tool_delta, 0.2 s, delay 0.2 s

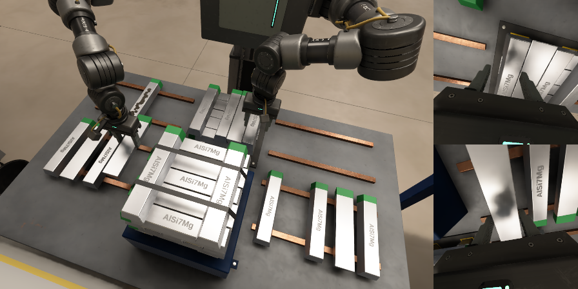R -281 673 463, 0 100 0, -96 0 28, 54. L 151 657 527, 0 100 0, -95 0 30, 62. Base. Camera 788, 2 83 56, 100 -2 0

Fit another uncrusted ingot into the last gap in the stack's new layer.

R410453468500500500490 L567421506500500500499 B500500500
